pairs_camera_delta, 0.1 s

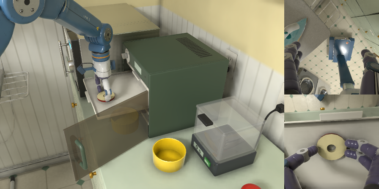R -136 4 937, 1 85 53, -35 -49 80, 51, tips 0 -35 133, 12 33 133, -12 34 133. L -651 -246 993, 1 84 54, 91 22 -35, 126, tips 0 75 145, 12 -74 147, -12 -74 147. Camera 657, -1 -84 -55

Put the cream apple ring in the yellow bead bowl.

R: position x=+0 y=+2 z=+1 rotation rx=+0.0 ry=+0.0 rz=-0.1 grip=-5 thumb thumb_x=+0 thumb_y=+0 thumb_z=-2 index index_x=+0 index_y=-4 index_z=-2 middle middle_x=+0 middle_y=-5 middle_z=-2 | L: position x=+0 y=+0 z=+0 rotation rx=+0.1 ry=+0.0 rz=+0.0
